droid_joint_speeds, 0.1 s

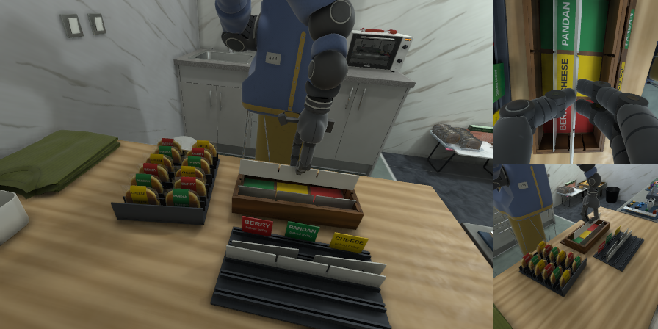R joints 133 -5 -130 108 -38 33 11, 614 153 137, -7 -5 -100, -98 -18 8, 0, tips 0 -11 176, 15 9 178, -15 9 177. Torso joints 603. Base. Camera 1167 160 503, -79 -23 -57, -31 95 5

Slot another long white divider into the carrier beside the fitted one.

[-0.05, -0.02, -0.01, -0.01, 0.00, -0.04, 0.00, 1.00, 0.000, 0.000, 0.000, 0.000, 0.000, 0.000, 0.000, 0.000, 0.000, 0.000, 0.000, 0.000, 0.00]
